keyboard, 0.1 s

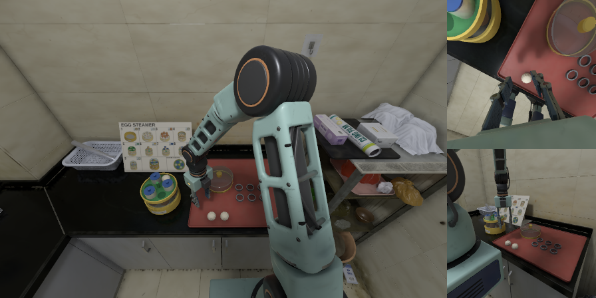R -94 636 400, 0 100 0, 69 0 73, 50. Base. Camera 764, 0 66 76, 100 0 0

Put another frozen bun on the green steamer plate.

> d9 f14 s6 e1
